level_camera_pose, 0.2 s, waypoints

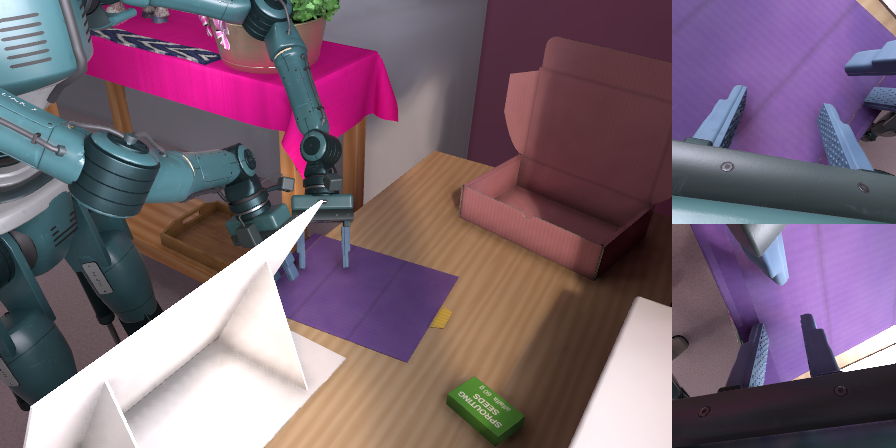R -90 650 859, 37 91 -20, 79 -42 -44, 32. L -19 657 902, 3 78 -62, -100 1 -4, 67. Base. Camera 674, 0 54 84, 100 0 0
R477663465537591480579458456032 L495664476503578438400501496067 B500500500

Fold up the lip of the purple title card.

R477663465537591481580459456032 L494667477502579439400500498068
